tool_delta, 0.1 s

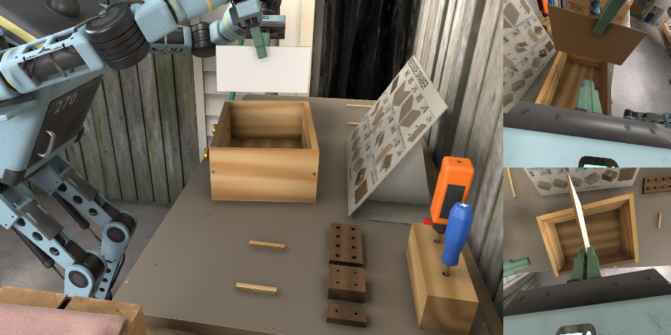R 23 222 1009, 27 96 -2, -4 -1 -100, 3. L 33 253 1154, -4 52 -85, -100 -1 4, 0. Base. Camera 551, 0 46 89, 100 0 0

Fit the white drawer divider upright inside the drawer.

R497499537501500500497 L500500500
